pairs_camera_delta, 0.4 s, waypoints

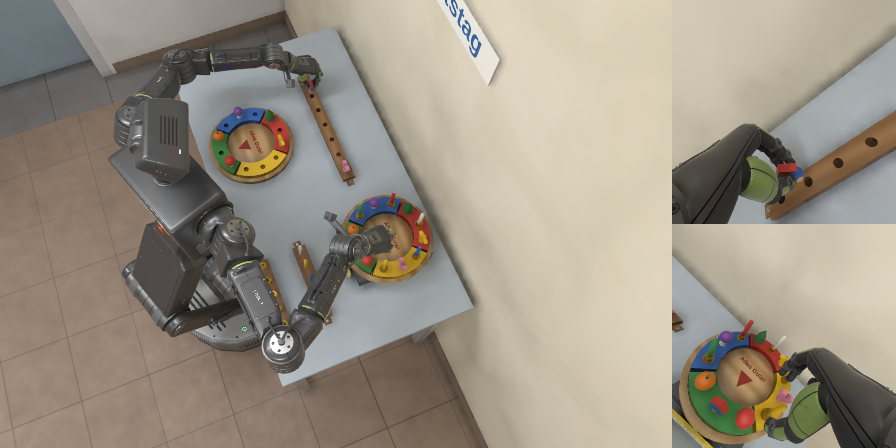R 109 58 1560, 4 33 94, 84 -53 15, 60, tips 15 9 125, 24 84 126, 6 84 125, -10 40 66, -21 39 60. L -87 -495 1921, 5 33 94, -93 37 -8, 7, tips 14 -34 124, 24 -55 125, 6 -58 125, -10 -41 58, -21 -40 53. Base. Camera 1712, 1 -36 -93

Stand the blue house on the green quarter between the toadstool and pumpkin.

R: rotation rx=+0.0 ry=+0.0 rz=+0.0 grip=+1 thumb thumb_x=+0 thumb_y=+0 thumb_z=+0 index index_x=+0 index_y=+0 index_z=+0 middle middle_x=+0 middle_y=+1 middle_z=+0 ring ring_x=+0 ring_y=+0 ring_z=-1 little little_x=+0 little_y=+0 little_z=+0 | L: position x=+0 y=-5 z=-11 rotation rx=+0.0 ry=-0.1 rz=+0.0 grip=-7 thumb thumb_x=+2 thumb_y=-15 thumb_z=-5 index index_x=-2 index_y=+8 index_z=-3 middle middle_x=+0 middle_y=+5 middle_z=-3 ring ring_x=+0 ring_y=-1 ring_z=-2 little little_x=+0 little_y=-1 little_z=-1 | base forward=+0 left=+0 turn_left=+0.0
